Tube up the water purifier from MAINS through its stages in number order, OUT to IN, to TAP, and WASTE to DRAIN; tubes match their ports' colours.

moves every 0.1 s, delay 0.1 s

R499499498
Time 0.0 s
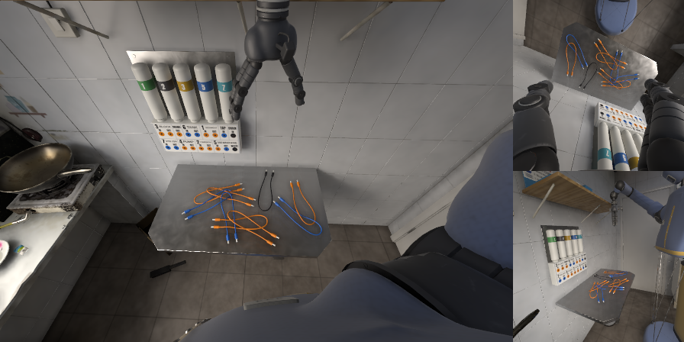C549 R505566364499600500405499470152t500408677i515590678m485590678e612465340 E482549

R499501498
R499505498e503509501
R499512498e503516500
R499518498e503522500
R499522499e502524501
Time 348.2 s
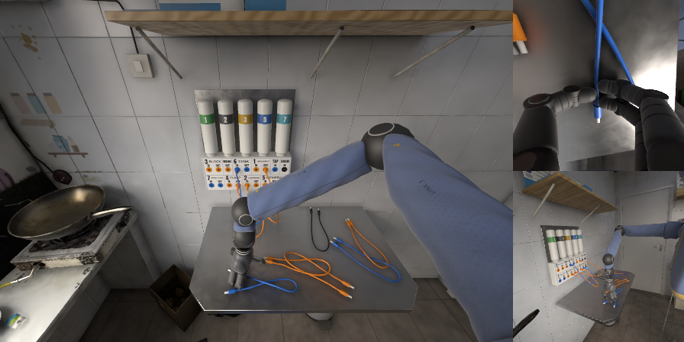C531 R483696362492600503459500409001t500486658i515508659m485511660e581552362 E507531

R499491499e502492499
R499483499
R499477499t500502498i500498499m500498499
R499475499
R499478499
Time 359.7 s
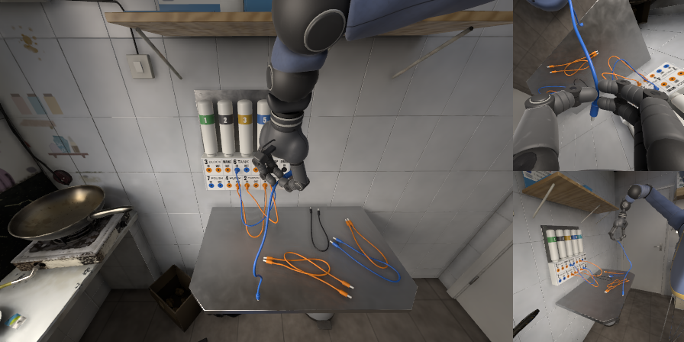C531 R512572353500595530429479567000t500487659i515508660m485509660e614462304 E507531

hold
hold
hold
hold
hold
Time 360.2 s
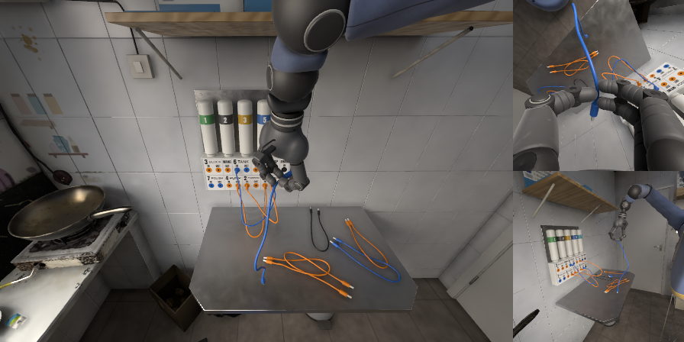C531 R512572353500595530429479567000t500487659i515508660m485509660e614462304 E507531

hold
hold
hold
hold
hold
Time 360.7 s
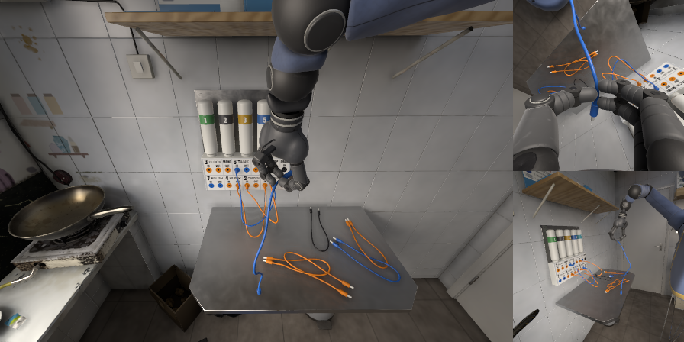C531 R512572353500595530429479567000t500487659i515508660m485509660e614462304 E507531

hold
hold
hold
hold
hold
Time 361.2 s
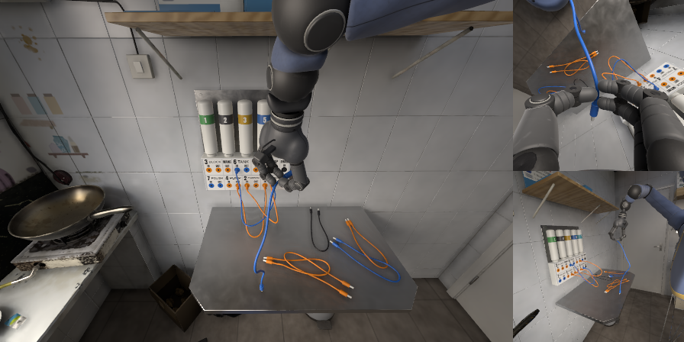C531 R512572353500595530429479567000t500487659i515508660m485509660e614462304 E507531

hold
hold
hold
hold
hold
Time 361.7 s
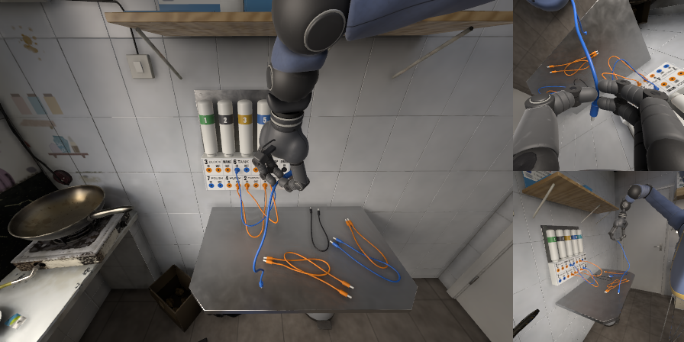C531 R512572353500595530429479567000t500487659i515508660m485509660e614462304 E507531

hold
hold
R489510501
R479522505
R468525513e472510530
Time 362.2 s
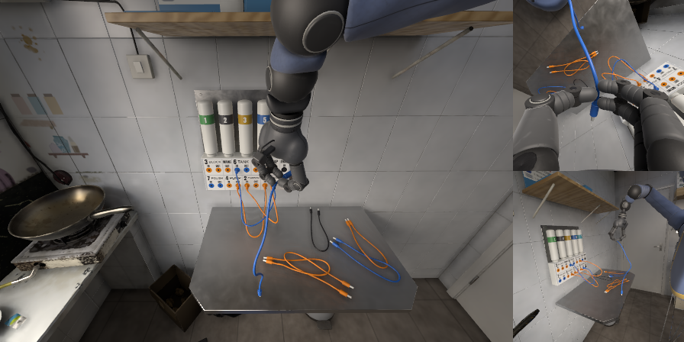C531 R510573353500595530429479567000t500487659i515508660m485509660e612462306 E507531

R463521519499498500500e468510529
R461516521499495501500e470511526
R461514522499492501500e473513525
R462513524499490501500e476515524
R463514526499489501500e477517524
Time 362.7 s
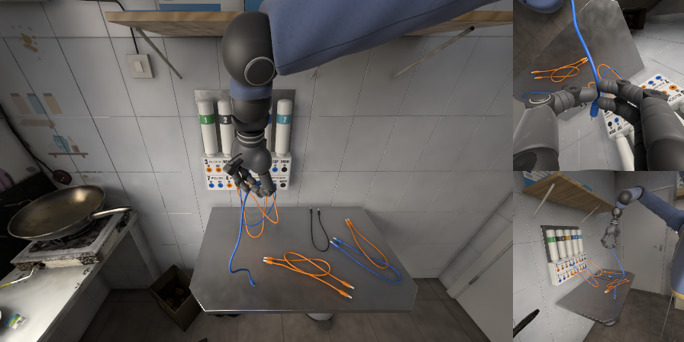C531 R492585363498596528425480563000t500487659i515508660m485509660e595467320 E507531

R464517527499488501500e478519524
R466519529499488501500e479520524
R468521530499488501500e479521523
R470523530499488501500e480523522
R472525530499488501500e480524521
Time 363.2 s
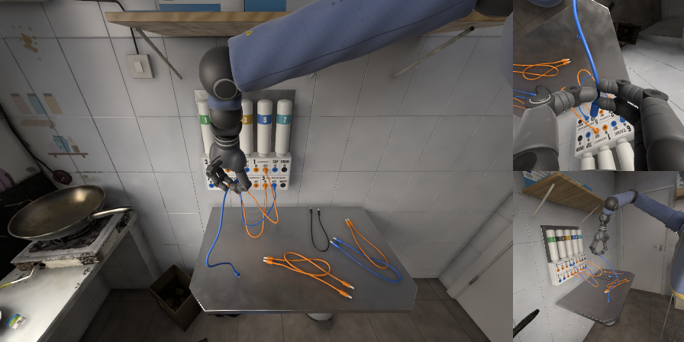C531 R474595378492597523413482547000t500487659i515508660m485509660e581476333 E507531

R475526530499488501500
R478527531499488501500
R481530532499489500500
R484531533499489500500e481526518
R486532532500488500500e482526517
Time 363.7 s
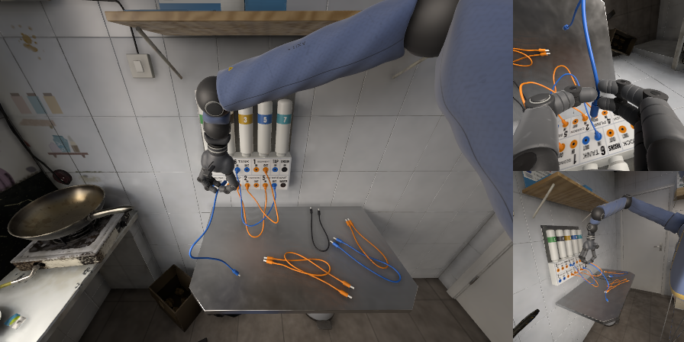C531 R461610395488598518406483528000t500487659i515508660m485509660e569488343 E507531

R488532531500488500500e483527516
R489533532499489500500e481528515
R490533534499490500500e479529514
R490532534500491500500e478530514
R491530534500494500500e478530513
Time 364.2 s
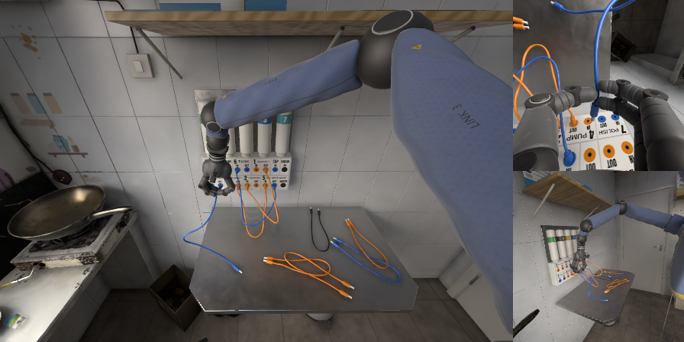C531 R455628412485598512402484508000t500486659i515508660m485509660e558502351 E507531

R492527533500497500500e478529511
R495522528501499500500e482526509
R496517522e486520506
R498510516
R498506509
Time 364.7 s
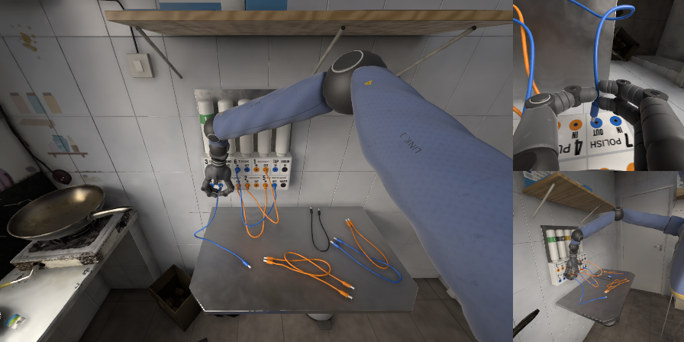C531 R452642428485598510401484502000t500486659i515508660m485509659e547515355 E507531

R499502504
hold
hold
hold
hold
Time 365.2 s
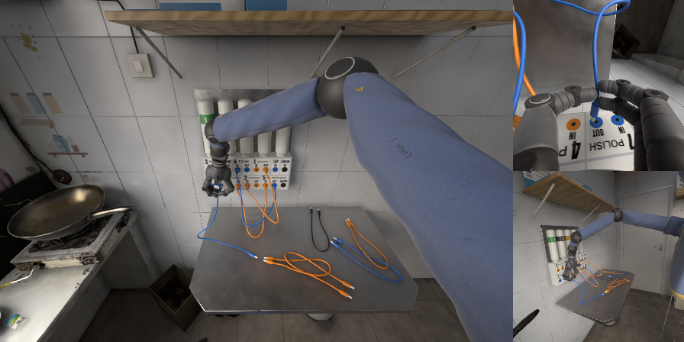C531 R452644431484598511401484502000t500486659i515508660m485509659e545517356 E507531

hold
hold
R501499500
hold
hold
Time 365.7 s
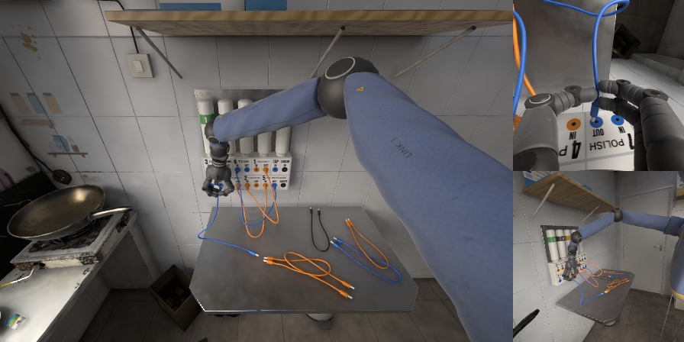C531 R452644431484598511401484502000t500486659i515508660m485509659e546517356 E507531

hold
R500499500501496500500
R501499501501492500500
R502499501501490499500
R501500501502491499500
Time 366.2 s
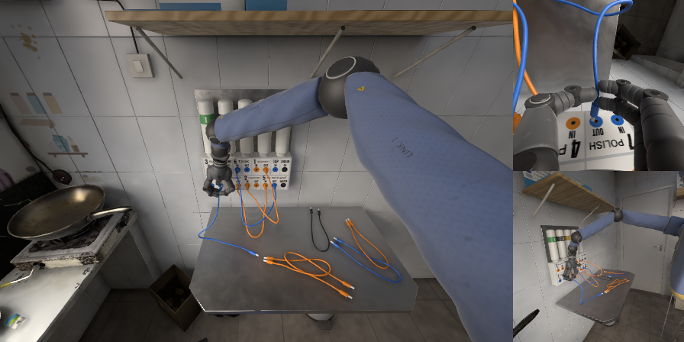C531 R453645432484598511401484495000t500486659i515508660m485509659e546516356 E507531

R499500500501494499500
hold
R500498499500500500500
hold
hold
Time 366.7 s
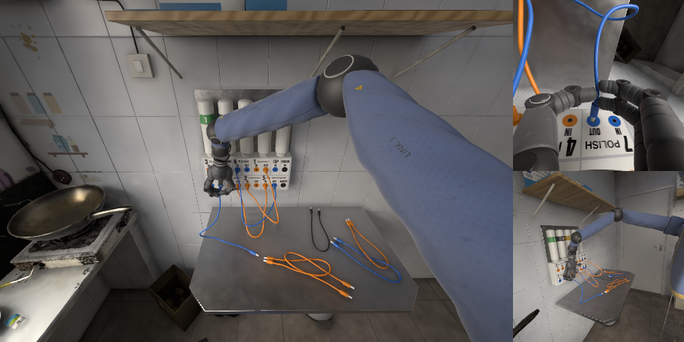C531 R453645432484598511402485488000t500486659i515508660m485509659e545516356 E507531

hold
hold
R497501501
R496503502
R496502501
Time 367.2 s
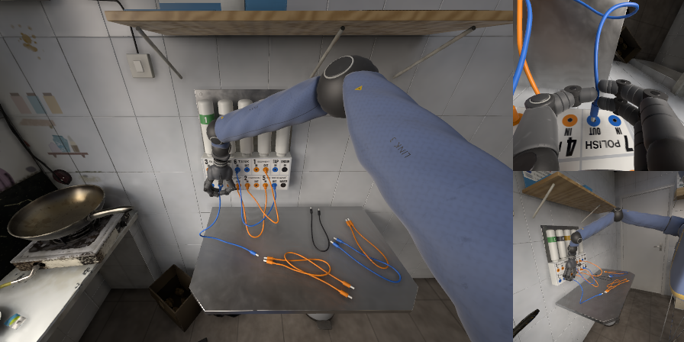C531 R452645433484598511402485488000t500486659i515508660m485509659e545516356 E507531

hold
hold
hold
hold
hold
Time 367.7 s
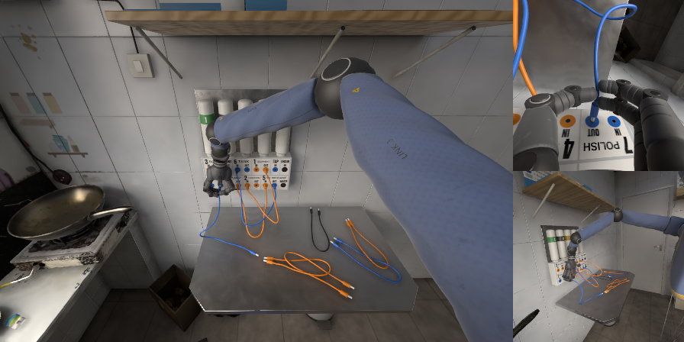C531 R452646433484598511402485488000t500486659i515508660m485509659e544517356 E507531

hold
R500498500
hold
R500499501
R499500502
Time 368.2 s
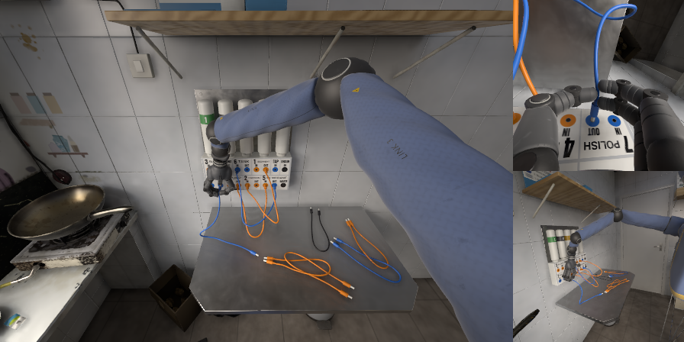C531 R452646434484598511402485488000t500486659i515508660m485509659e544517356 E507531

R499501503
R499501502
R499501502
R499500502
R499499502
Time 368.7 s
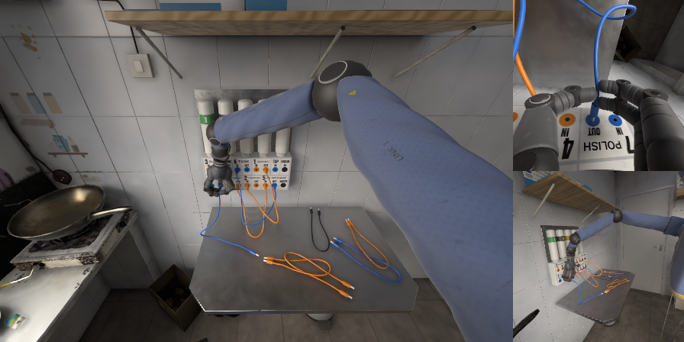C531 R452647435484598511402485488000t500486659i515508660m485509659e543518356 E507531

R500497502
R501496503
R501495503
hold
R500497502t500504498
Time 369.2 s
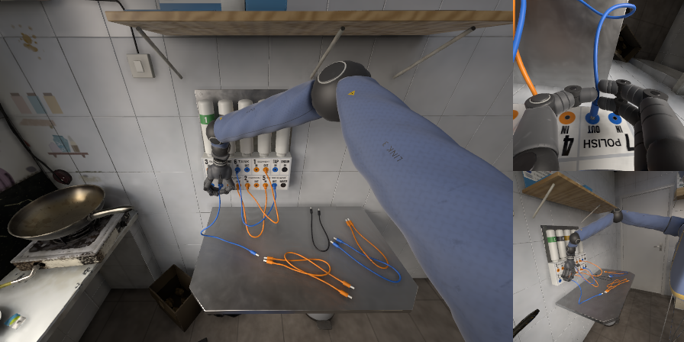C531 R451646436484598511402485488000t500487659i515508660m485509660e543518357 E507531

hold
hold
hold
R501498503
R502498505
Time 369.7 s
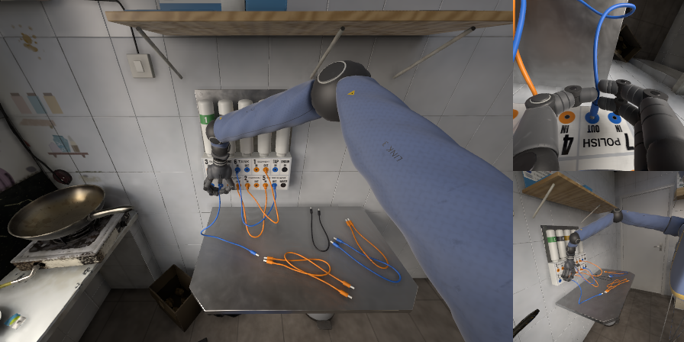C531 R451646436484598511402485488000t500487659i515508660m485510660e542518357 E507531

R502496506e501509503
R501494505e502510503
R500497505e498510503
R500500506
R500499507
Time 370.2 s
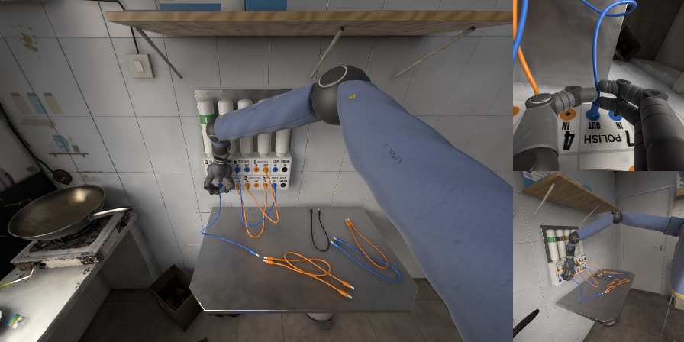C531 R452645437484598510402485487000t500487659i515508660m485510660e543521358 E507531

R501497508
hold
hold
hold
hold
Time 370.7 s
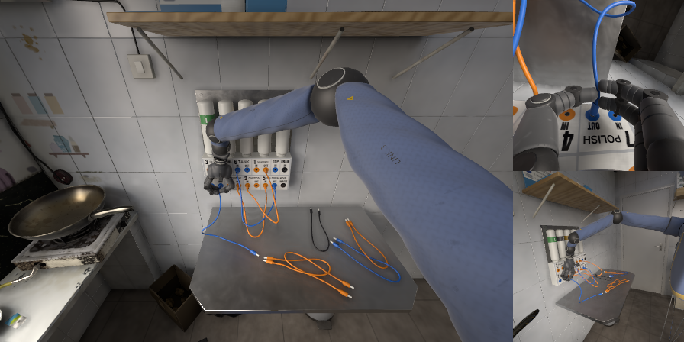C531 R451645438484598510402485487000t500487659i515508660m485510660e543521358 E507531

hold
R502497506
R502497505
Rt500501498i500499499m500499499
R501497504t500498499i500504500m500503500
Rt500495500i500507500m500505500
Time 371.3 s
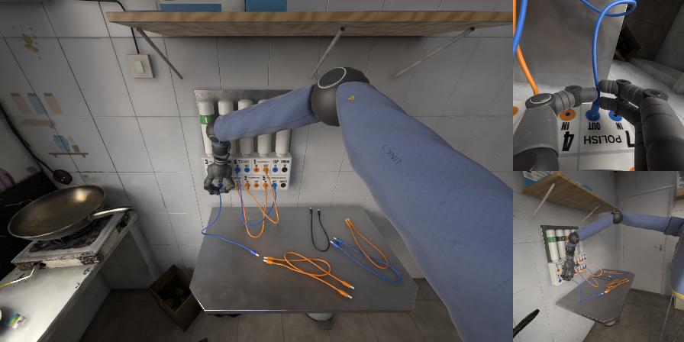C531 R452645438484598510402485487000t500487659i515509660m485511660e543521358 E507531

Ri500507499m500505500
R500498502
Rt500499500i500502500
hold
R499498498501499499500
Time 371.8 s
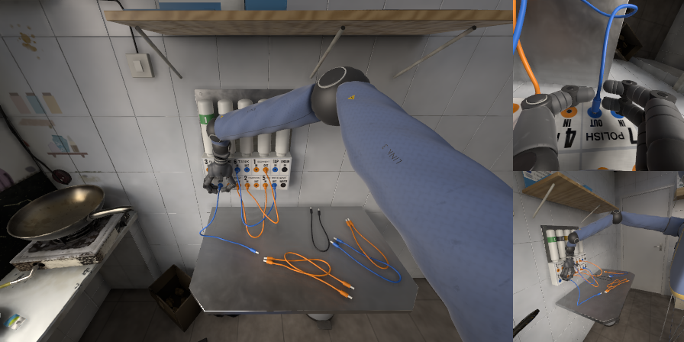C531 R452645438484598511402485488011t500483659i515516660m485516660e543521357 E507531

R500500497505497494500
R500502496510494489500e480500498
R499502495512491485500e477506499
R499502495512488483500e476512500
R500502497510483484500e477509499
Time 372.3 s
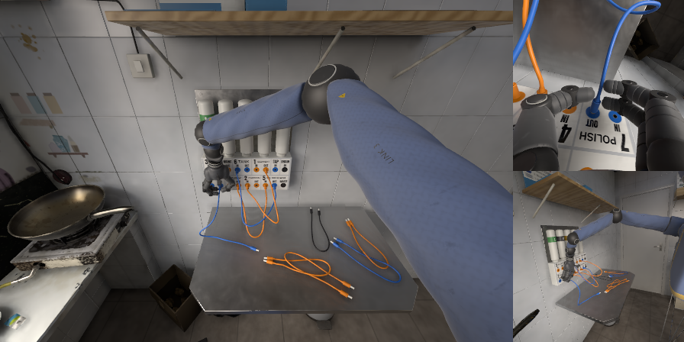C531 R453646438498597523403504477011t500483659i515516660m485516660e537520356 E507531

R501501498506480486500e482509500
R501499500503483489500e490510501
R501500500502487493500
R501500500501493496500
Ri500499500
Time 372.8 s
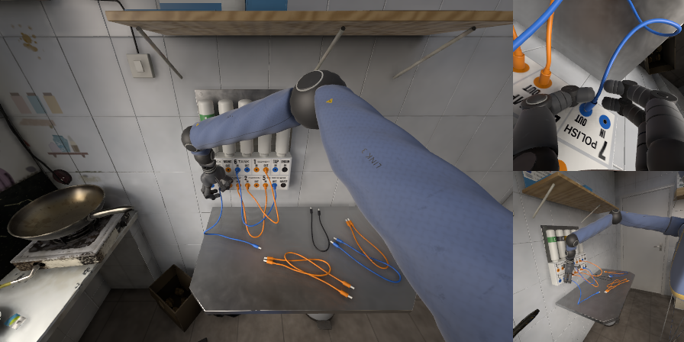C531 R453647438509594533416525451011t500483659i515517660m485517660e531522356 E507531

hold
hold
hold
Ri500498500
Rt500501500m500499500
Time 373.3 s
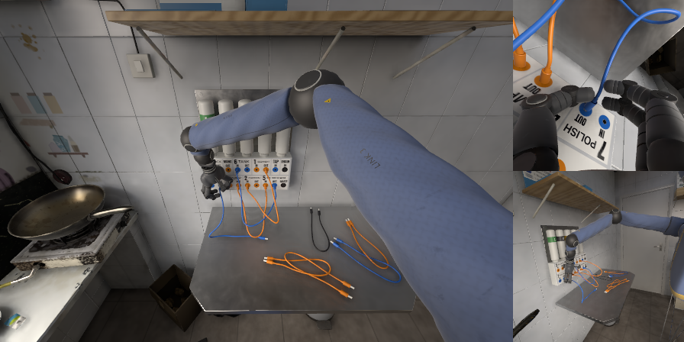C531 R453647438509594533417525451012t500482659i515517660m485517660e530522356 E507531

Rt500505500i500495500m500495500
R500499498i500495500
R499499500t500504500i500495500m500495500
R500499505t500504500i500494500m500495500
R500499507i500499499m500495500
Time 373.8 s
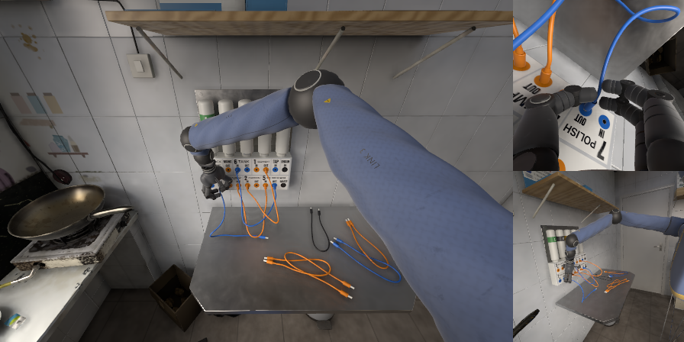C531 R453647438509594533417525451003t500487659i515514661m485511660e530522356 E507531

R500498508t500499500m500495500
R499499509t500502498i500495497m500497498
R500499509
R501499511
R502499512t500502499m500496498
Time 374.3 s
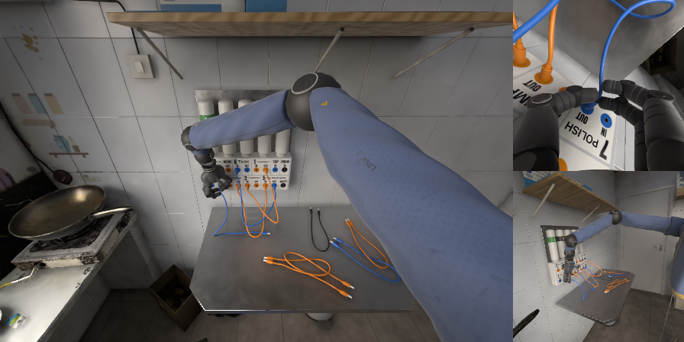C531 R453647441509594533417525451000t500489657i515514660m485511660e529524357 E507531

R502499512t500502499i500494498m500495498
R502499511
R501500508
Rt500503499i500494498m500493498
hold
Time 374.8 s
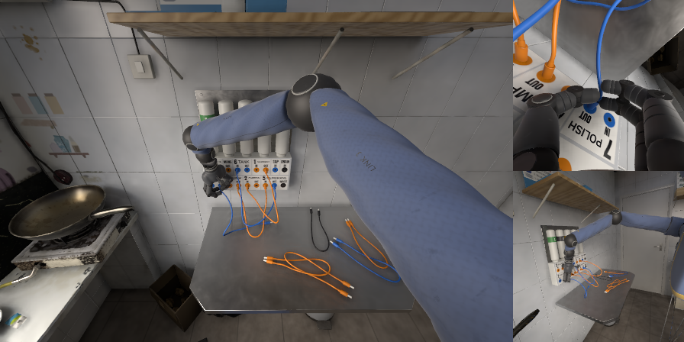C531 R454646442509594533417526451000t500490656i515512659m485512660e529524357 E507531

hold
Rt500504498i500493497m500491497
hold
hold
hold
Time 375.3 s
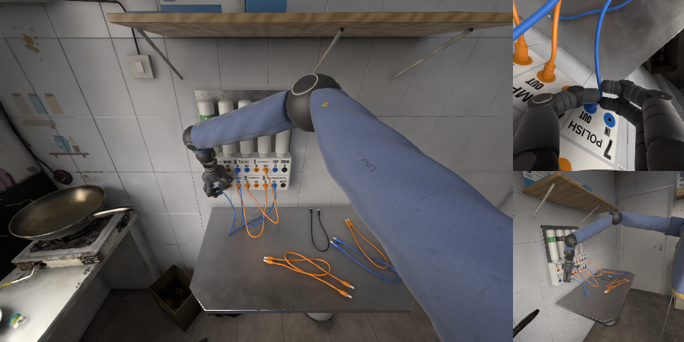C531 R454646442509594533417526451000t500491656i515512659m485512660e529524357 E507531

Rt500505497i500492497m500490496
hold
R501499504t500506497i500491497m500489496
R500499498t500507497
R499499496t500505497i500493497m500491496
Rt500497500i500500499m500499499
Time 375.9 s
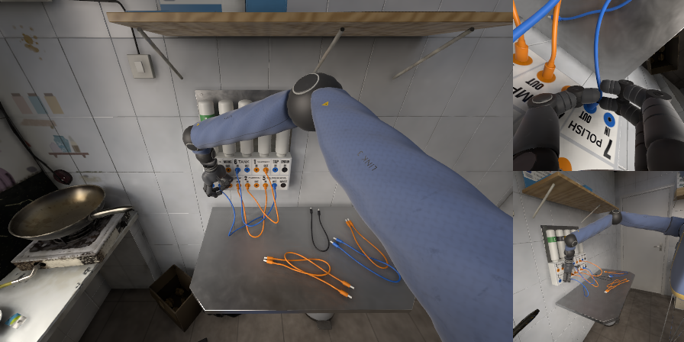C531 R454646442509594533417526451000t500491657i515511660m485511660e530524357 E507531

Rt500490501i500507500m500507500
Rt500488502i500509501m500510501
Ri500508501m500509501
R501499499i500506500
Ri500504500
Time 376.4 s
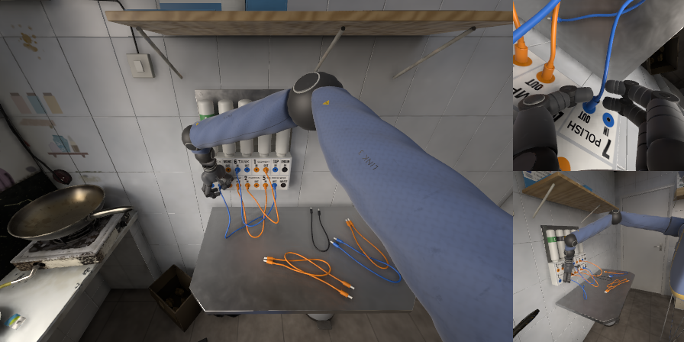C531 R454646441509594533417525451017t500479658i515520660m485519660e530523356 E507531

hold
R500491493
R500479484i500499501
R500470469i500498500e511475494
R501468455i500497500e515469492
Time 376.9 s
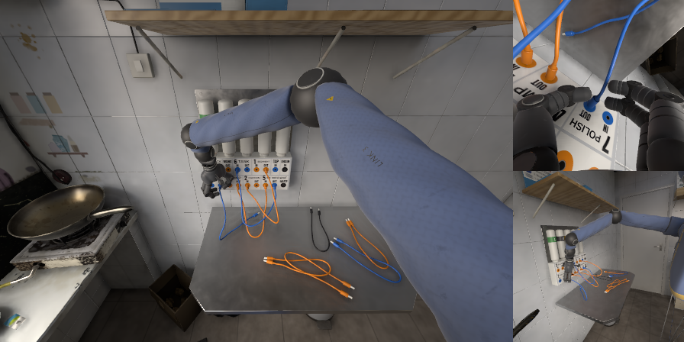C531 R454643437509594533417525451022t500478659i515523660m485521660e532520355 E507531

R502473451497508501500e512478494
R502481455493521502500
R502489460491531504500e495497498
R502495464490534505500e495494497
R503498465491535506500e501493497
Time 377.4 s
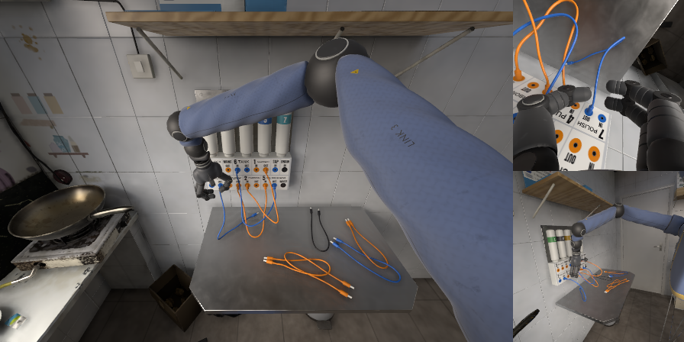C531 R455631415513596524406519472020t500478659i515521660m485521660e537509352 E507531

R504502465492535507500e513504503
R505508465493536508500e523509506
R505514468494535509500e530514509
R504519471495532509500e535521511
R503526474496526508500e535531513
